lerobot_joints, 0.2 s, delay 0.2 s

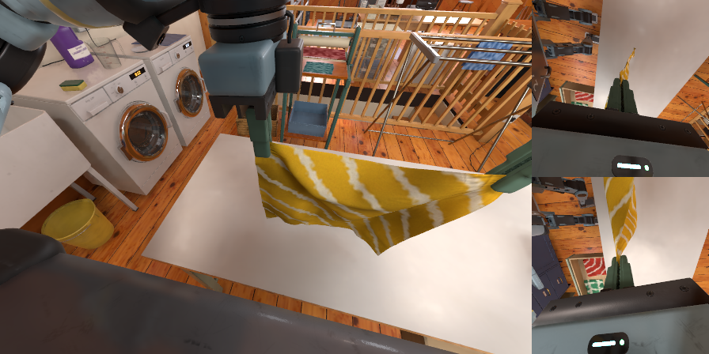R joints 146 54 -84 119 124 -101 154, 366 -217 1159, -1 11 -99, 99 13 1, 2. L joints 137 26 -75 110 118 -100 0, 369 59 1154, 0 -9 -100, 100 -1 0, 2. Torso joints 414. Base. Head 12 50. Camera 183 15 1317, 63 13 -77, 21 -98 0
{"right_j1.pos": 146.5, "right_j2.pos": 54.1, "right_j3.pos": -84.4, "right_j4.pos": 118.8, "right_j5.pos": 124.3, "right_j6.pos": -100.9, "right_j7.pos": 153.6, "right_grip.pos": 2, "left_j1.pos": 137.0, "left_j2.pos": 25.9, "left_j3.pos": -74.6, "left_j4.pos": 110.3, "left_j5.pos": 117.6, "left_j6.pos": -100.2, "left_j7.pos": 0.5, "left_grip.pos": 2, "t1.pos": 414.4, "forward.pos": 0.0, "left.pos": 0.0, "turn_left.pos": 0.0, "pan.pos": 12.1, "tilt.pos": 50.1}

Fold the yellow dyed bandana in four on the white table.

{"right_j1.pos": 146.5, "right_j2.pos": 53.9, "right_j3.pos": -84.5, "right_j4.pos": 118.7, "right_j5.pos": 124.3, "right_j6.pos": -100.9, "right_j7.pos": 154.1, "right_grip.pos": 0, "left_j1.pos": 137.1, "left_j2.pos": 25.8, "left_j3.pos": -74.6, "left_j4.pos": 110.3, "left_j5.pos": 117.5, "left_j6.pos": -100.2, "left_j7.pos": 0.5, "left_grip.pos": 0, "t1.pos": 414.4, "forward.pos": -27.1, "left.pos": -10.0, "turn_left.pos": -0.1, "pan.pos": 12.0, "tilt.pos": 50.0}
